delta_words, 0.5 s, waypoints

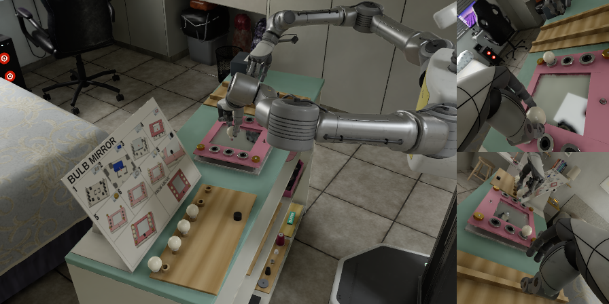R 112 793 1568, -11 98 -13, -61 -17 -77, 36, tips 14 25 134, 26 77 136, 6 76 135, -11 44 71. L 9 805 1241, 0 100 -1, 40 -1 -92, 16, tips 15 -28 134, 16 -72 135, 7 -48 68, -11 -47 60. Base. Camera 1740, 0 59 81, 100 1 0

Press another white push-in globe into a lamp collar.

R right 0 open 1t500499500m500501501r500500500 L right 48 down 3 away 122 cw 3 close 15t502473492i504525491m500500500r500501500 B500500500
